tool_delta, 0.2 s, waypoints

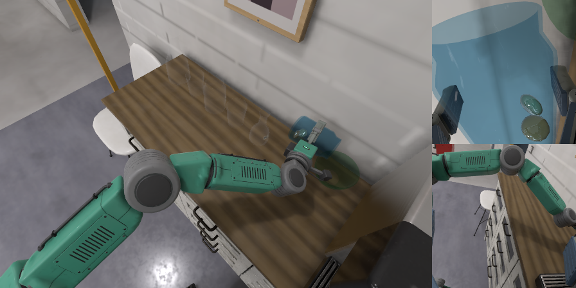R 108 345 -243, -52 21 83, 84 -6 54, 116. L 303 582 409, 59 19 78, -7 98 -18, 87. Base. Camera 698, -1 84 55, 100 1 0

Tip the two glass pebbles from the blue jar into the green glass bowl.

R500500500500500500500 L507494497502497516490 B500500500
